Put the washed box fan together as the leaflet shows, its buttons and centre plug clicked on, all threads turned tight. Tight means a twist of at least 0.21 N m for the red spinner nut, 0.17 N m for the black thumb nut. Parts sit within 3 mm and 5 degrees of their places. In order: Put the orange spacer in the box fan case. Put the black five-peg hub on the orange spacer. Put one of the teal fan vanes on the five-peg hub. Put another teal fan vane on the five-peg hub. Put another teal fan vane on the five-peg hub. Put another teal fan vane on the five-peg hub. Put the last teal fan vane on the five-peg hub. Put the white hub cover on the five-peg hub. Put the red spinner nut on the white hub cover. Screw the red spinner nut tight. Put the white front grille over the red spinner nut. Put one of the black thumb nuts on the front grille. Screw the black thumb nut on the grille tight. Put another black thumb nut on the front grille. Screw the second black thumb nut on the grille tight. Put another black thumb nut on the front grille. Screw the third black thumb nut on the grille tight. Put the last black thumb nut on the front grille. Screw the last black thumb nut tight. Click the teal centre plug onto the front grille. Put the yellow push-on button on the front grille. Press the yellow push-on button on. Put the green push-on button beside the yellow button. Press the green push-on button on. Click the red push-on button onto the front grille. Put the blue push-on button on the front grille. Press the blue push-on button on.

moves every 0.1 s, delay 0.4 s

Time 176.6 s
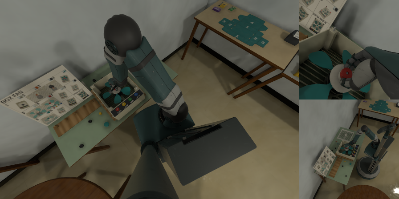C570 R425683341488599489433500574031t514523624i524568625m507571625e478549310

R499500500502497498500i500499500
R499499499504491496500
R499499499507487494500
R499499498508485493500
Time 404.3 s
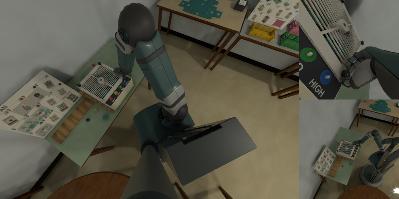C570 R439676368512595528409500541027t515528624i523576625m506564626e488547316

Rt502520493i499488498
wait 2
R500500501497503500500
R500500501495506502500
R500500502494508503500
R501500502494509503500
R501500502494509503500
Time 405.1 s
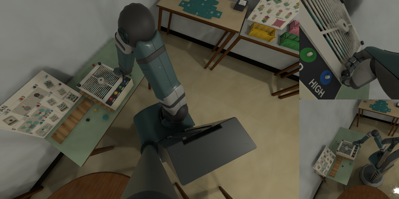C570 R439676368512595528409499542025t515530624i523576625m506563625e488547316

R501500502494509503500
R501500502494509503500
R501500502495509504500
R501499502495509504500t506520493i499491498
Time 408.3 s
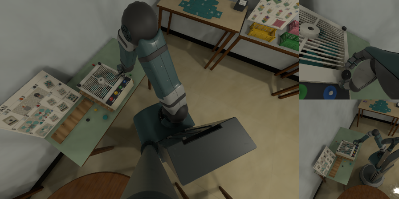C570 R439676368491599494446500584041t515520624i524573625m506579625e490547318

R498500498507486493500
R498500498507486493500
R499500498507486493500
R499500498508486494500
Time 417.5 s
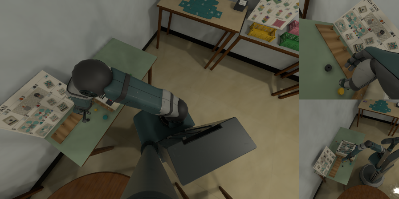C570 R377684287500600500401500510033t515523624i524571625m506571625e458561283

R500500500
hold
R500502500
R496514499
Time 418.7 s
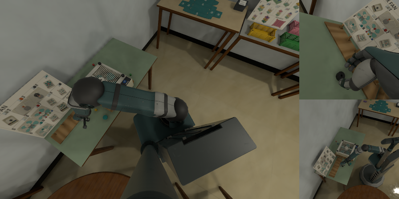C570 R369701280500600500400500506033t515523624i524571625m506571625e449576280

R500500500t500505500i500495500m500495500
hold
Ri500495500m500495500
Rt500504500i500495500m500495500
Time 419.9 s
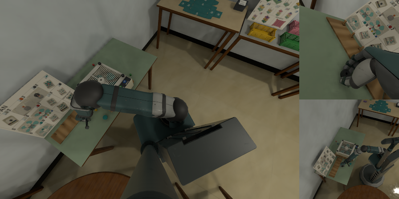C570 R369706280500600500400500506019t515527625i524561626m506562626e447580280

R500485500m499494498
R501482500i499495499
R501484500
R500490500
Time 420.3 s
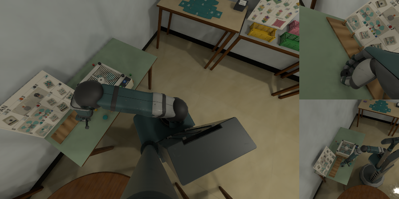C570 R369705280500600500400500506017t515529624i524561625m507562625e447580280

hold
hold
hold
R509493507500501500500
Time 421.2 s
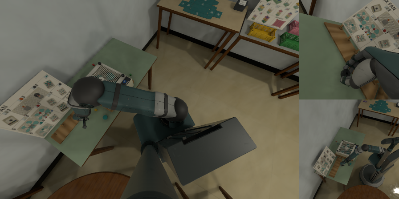C570 R371697281500600500400500506017t515529624i523561625m506562625e450573281

R538470532500507499500t501515496i499493498m500492497
R537470532500508500500
R536470532500508500500
R535471531500508499500
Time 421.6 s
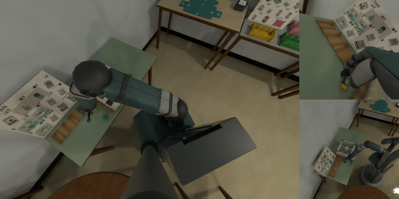C570 R383687292499600500401499514017t515529624i523561625m506562625e459560285

R530477526500507499500
R523485520500505499500
R513498513500503499500
R506509507t500513496i499494498m500493497
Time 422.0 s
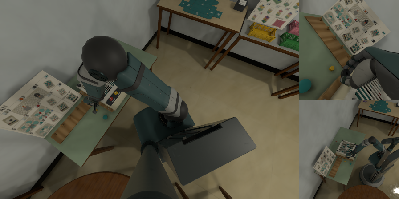C570 R398674305499600500403499525016t515530624i523561625m506562625e473547290

R502510503t500510497i499495498m500494497
R501504501500500500500
hold
Rt501511497i500496499m500495498
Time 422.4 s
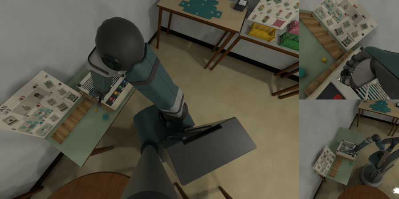C570 R408668313500600500406500533016t515530624i523561625m506562625e481541292

R499501501
R499504501
R499507501
R499507501
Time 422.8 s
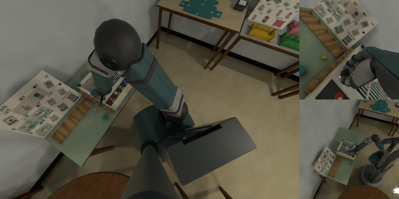C570 R409670314500600500406500533017t515529624i523560625m507561625e480542292

R500506501
R501505500
R501504500
R500504500
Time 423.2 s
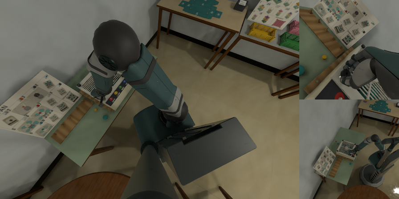C570 R408672314500600500406500533017t515529624i524561625m507562625e478543293

R500504500
R500503500
hold
hold
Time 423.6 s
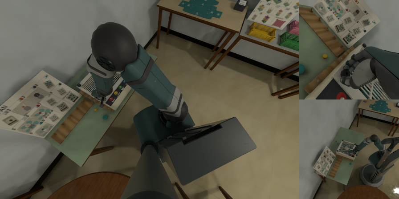C570 R408674314500600500406500533017t515529624i524561625m507562625e477544294

hold
R500499500t502518495i498492497m499491497
R500498500t503525491i498488496m499488495
R500500500t503526491m499487495
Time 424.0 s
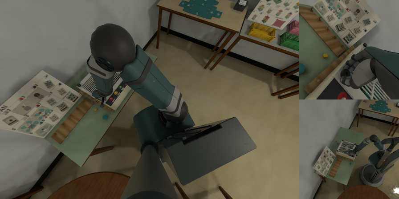C570 R408675314500600500406500533017t515529624i524561625m507562625e476545294

R500502500t502520494i498491497m499490496
Rt500506499i499497499m500497499
Rt500499500i499502500m500501500
R500500501t500497500i500504500m500504500
Rt500495500i500506500m500505500
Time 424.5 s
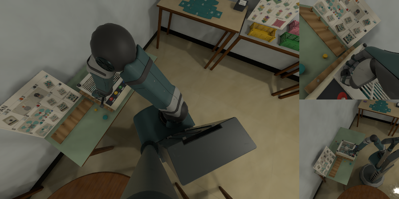C570 R408675314500600500406500533015t515530624i524560625m507561625e476545294

Rt500494500i500509500m500508500
Ri500506500m500506500
Rt500499500m500503500
R500499500
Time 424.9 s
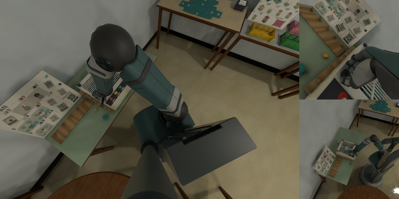C570 R408675314500600500406500533020t515527625i524562625m506563625e476545294

R500494500501498499500
R499488500503494497500t500495500i500506500m500505500
R498487499509484493500i500507500m500506500
R497490498514473488500
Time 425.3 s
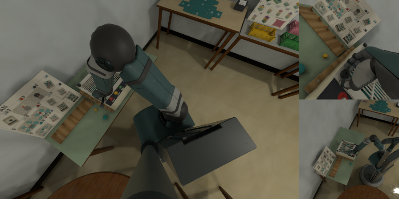C570 R408675314500600500406500533032t515522625i524569625m506570625e476545294

R497493497519462484500
R497494497521454482500
R498494497521450481500
R499494497519449481500
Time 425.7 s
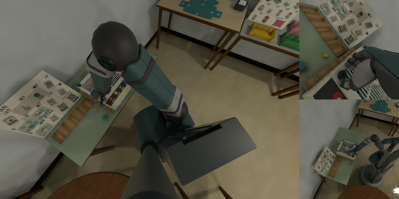C570 R408672314505600507403503523039t515520625i524574625m506574625e478543293

R500495497517448482500
R501496498516447483500
R502496500514446484500
R502496502512446485500
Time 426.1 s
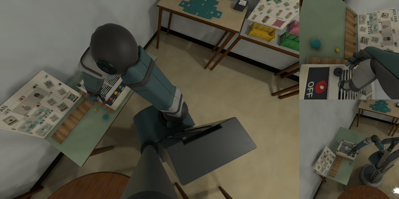C570 R407668315513590542411529466043t515518625i524576625m507576625e478543290

R500496503509446485500
R499496505507445485500
R498500507505447486500
R499504507502450488500
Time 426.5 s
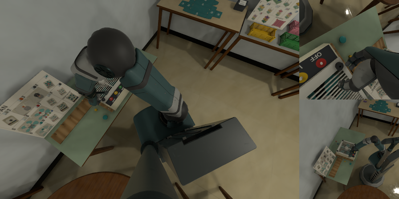C570 R407666315491576564467559426043t515518625i524576625m506576625e476544289

R499505505500461491500
R499505504499473494500
R499510502499486497500
R500514501500499499500
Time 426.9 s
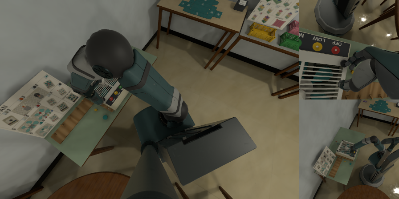C570 R405665316458575552539566436043t515518625i524576625m506576625e475545289

R501510501500524500500
R502507503500547500500m500503501
R502506504500559500500m500505502
R503505504500562501500i501507502m500507502
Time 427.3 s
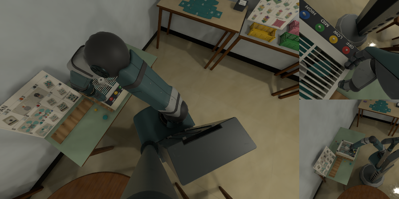C570 R404668317448580531568560459043t515518625i524576625m506576625e472548292

R503505503500562501500
R504506502500562501500i501508502m500508503
R504506501500562500500i501509501m500508503
R504506501500562500500i501510501m500509503
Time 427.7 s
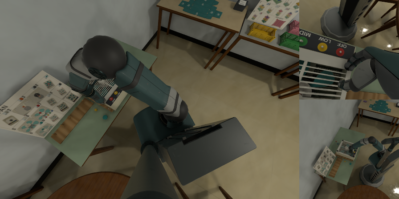C570 R406669318473580553537560429039t515518625i523572624m506572624e469550292

R504506500500562500500i501511501m500510503
R504507499500562501500i501512501
R503507498500562500500i501512501m500511503
R502507497500562500500i501513501
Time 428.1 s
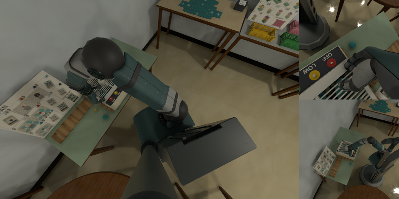C570 R410669318524580555469560427039t515518625i523572625m506573624e467552294

R501507497500563500500i501514501m500512503
R500507496499562499500
R499507496499562499500i501515501m499513503
R498507497499562499500i501516500m499514502
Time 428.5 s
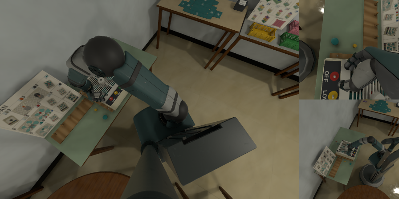C570 R412669315557580517423560478040t515518625i524572625m507573625e467552296

R497507497499563499500
R497507498499563499500i501517500m500515502
R496507500499562499500
R496507500499562499500i502517501m500515503
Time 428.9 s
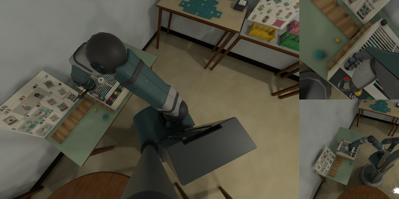C570 R412669311549580466434559545040t515518625i523573625m506573625e469551297

R496507501499562499500m500515503
R496508501499558499500i503517501m500515503
R498508501499537499500
R500508500500515499500i503517500m501515502
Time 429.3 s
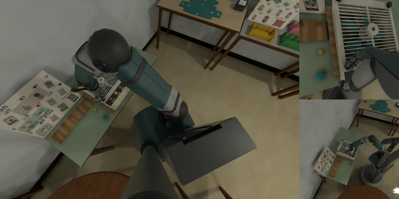C570 R408669310504580440493560580041t515518625i523574625m506574625e471549296

hold
R500509500500501500500i504517500
hold
hold
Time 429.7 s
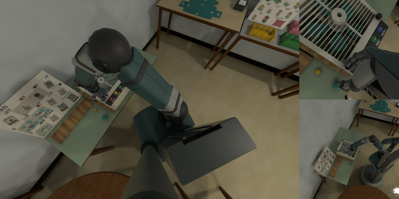C570 R405669311462580453549560563043t515518625i523575625m506576625e472547295

R499509502500525500500
R498509503500550500500m500515502
R498508504500561500500
R499507505500557500500
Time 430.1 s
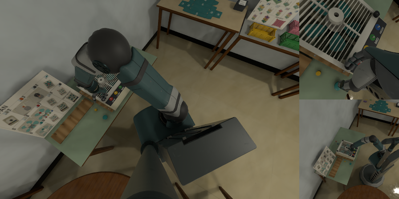C570 R405669311461580454551560562043t515518625i523576625m507576625e472547295

R500499503500537500500i504517500
R500492501500511500500
R501493499500479501500m500510502
R502497497500454501500i501505500m500503501
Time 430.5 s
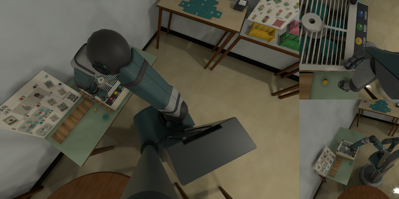C570 R403669313443580481576560525043t515518625i524576625m507576625e472547293

R503499496500442501500i498492501m500491499
R502499495500440500500i497486500m500488498
R503500496500439500500i497487500m500489498
R504500497500439500500
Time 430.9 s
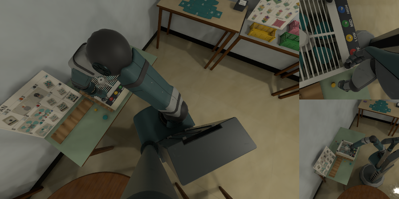C570 R404666314441580492579560511058t515518625i527591625m507589627e474546292

R505500499500439500500i499497500
R506500499500439500500i500498500
R506500500500439501500
R505500502500439501500
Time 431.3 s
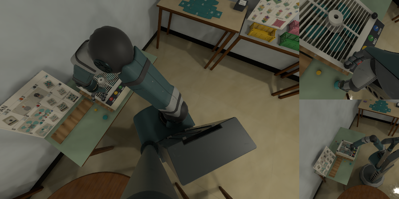C570 R406666310467580450544560567046t515518625i525580626m507579626e474546294

R504500503500439500500
R504501504500440500500
R503500504500440500500
R503500505500439500500
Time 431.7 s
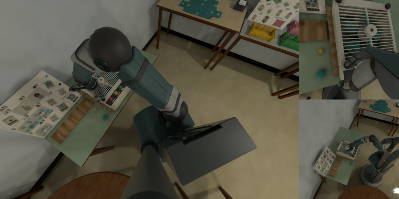C570 R410666309518580443476560576044t515518625i524576626m507577626e473548296

R501500505500440500500
R500501505500439500500
R498500505500439500500
R498500505500440500500
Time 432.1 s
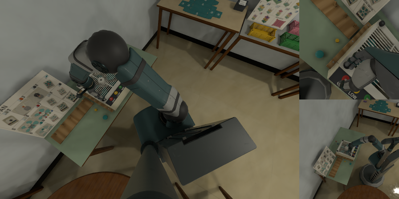C570 R413666312556580478426560529043t515518625i524576626m507577626e471550296

R497500504500440500500
R496500503500439500500
R495500502500439500500
R495500501500439500500
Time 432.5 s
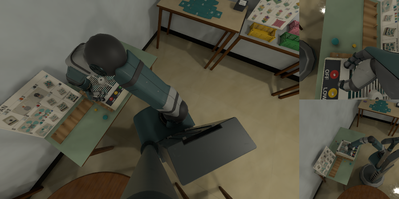C570 R413666316552580530430560461043t515518625i524576626m507577626e469551295

R495500499500440500500
R495499498500440500500
R496500498500439500500
R497502497500443500500
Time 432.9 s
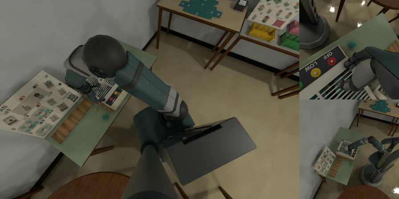C570 R409666319510580559486560421043t515518625i524576626m507577626e470550292

R498509498500464500500
R499516499500491500500
R501513501500522500500
R502508503500547500500i500503500
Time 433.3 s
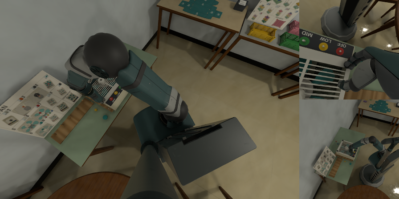C570 R405666318461580546552560439043t515518625i524576626m507577626e472548291

R502506504500559500500
R503505504500561500500i500507501m500506502
R503505503500562501500i500508501m500507502
R504505502500563501500i500509501m500508503
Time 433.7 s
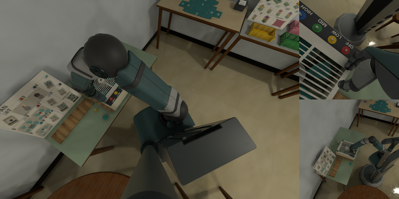C570 R405669317453580538562560450039t515518625i524572625m506573624e470549292

R504506501500562500500i500510501m500508503
R504506500500562500500i500510501m500509503
R504506499500562500500i501511501
R503506499500562500500i501512501m501510503
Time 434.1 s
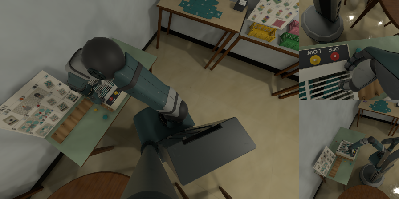C570 R408670319498580560504560420039t515518625i524571625m506572624e468551293

R502506498500562500500i501512501m501511503
R502506497500563500500i501513501m500512503
R501506497500562500500i501514501
R500507497499558499500m500513503
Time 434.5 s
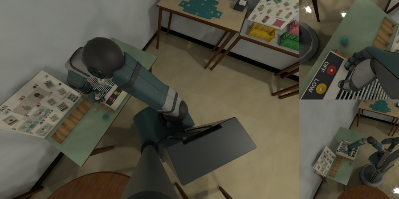C570 R412669317545580540440560447039t515518625i523572625m506573624e467552295

R500507498499538499500i501515501m500513503
Rm500514503
R501507501499504499500i501516501
R501507501m500515503
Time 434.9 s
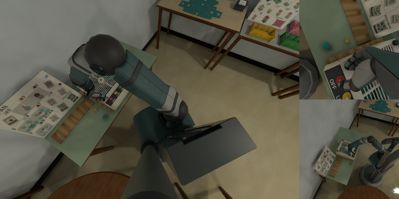C570 R413669313558581491420559513040t515518625i524573625m507573625e468552296

Ri501517501
R501507501499505498500m500516503
R500507499499525498500i502518501
R498508498499548499500m499516503
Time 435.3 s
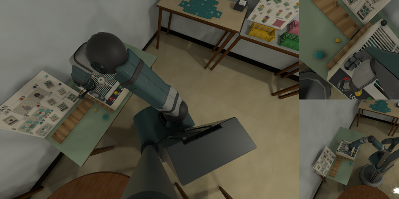C570 R412669312552581472429559538040t515518625i523573625m507573625e469551297

R497508498499559499500i502518501
R496508499499562499500m499517503
R496508500499562499500i502519500
R496508500499562499500i503519500m500517502
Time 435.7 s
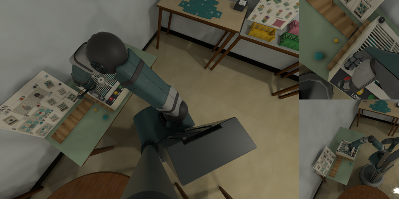C570 R412669311548581465435559547041t515518625i523574625m507574625e469551297

R496508501499562499500i503519500m500517502
R496509502499563499500m500517502
R497509503499562499500i504519500
R497509504499562499500
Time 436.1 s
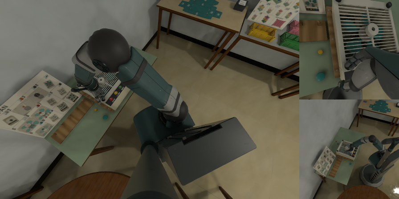C570 R408669310504580441493560580042t515518625i523574626m506575625e472548296

R498509504499562499500i504519499
R499508505499557499500
R500500503500537499500
R501492501500511500500
